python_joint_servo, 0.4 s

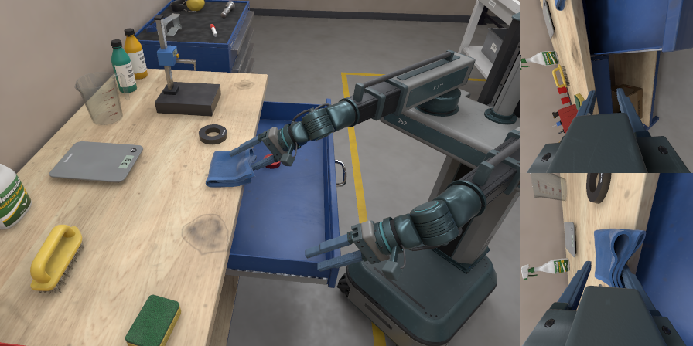R joints 4 57 60 -44 -52 147, 704 -348 945, 58 -59 -56, -40 40 -83, 57. L joints -2 77 107 44 -54 -148, 772 14 940, 57 -58 -58, -41 41 -81, 40. Torso joints 591. Camera 1151 303 1568, -47 -60 -65, -78 62 0
right.servo_j([0.071, 0.057, 0.060, -0.774, -0.906, 2.571])
right.gripper.move(0.057)
left.servo_j([-0.032, 0.077, 0.107, 0.764, -0.940, -2.589])
left.gripper.move(0.040)
torso.move(0.591)

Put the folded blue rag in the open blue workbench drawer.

right.servo_j([0.070, 0.057, 0.060, -0.776, -0.906, 2.572])
right.gripper.move(0.000)
